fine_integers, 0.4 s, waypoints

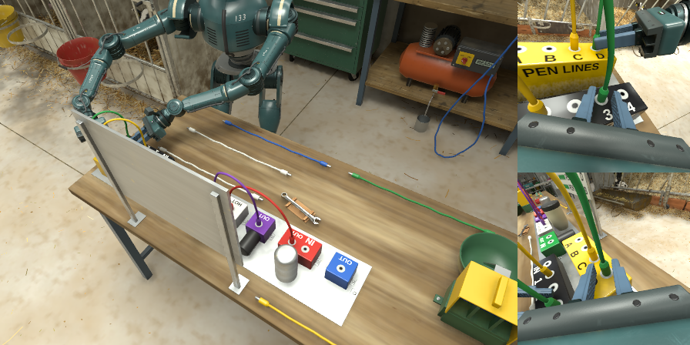R 685 -337 937, 68 61 -39, 67 -74 0, 27. L 591 -261 903, 60 -69 -40, -76 -65 -1, 27. Base. Camera 1458 494 1889, -62 -19 -76, -23 97 -6
68547,-33661,93721,-21840,-8378,-14402,2692,59080,-26098,90270,21013,-9650,13721,2731,0,0,0

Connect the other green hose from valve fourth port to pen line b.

61154,-37644,98319,-21839,-8386,-14412,2692,54788,-21061,91972,22246,-10279,12209,2731,-1,6,-2
